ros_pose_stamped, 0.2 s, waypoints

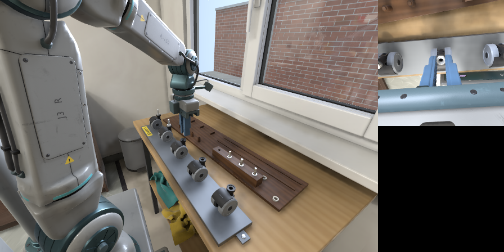R 367 213 112, 0 0 -100, 6 -100 0, 13. Camera 161 -264 407, 37 80 -47, 90 -43 -3
pose: {position: {x: 0.3666, y: 0.2125, z: 0.1125}, orientation: {x: 1.000, y: 0.031, z: -0.002, w: 0.002}}
gripper: {position: 0.0133}

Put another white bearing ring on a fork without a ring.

pose: {position: {x: 0.3574, y: 0.2125, z: 0.1024}, orientation: {x: 1.000, y: 0.031, z: -0.002, w: 0.002}}
gripper: {position: 0.0000}
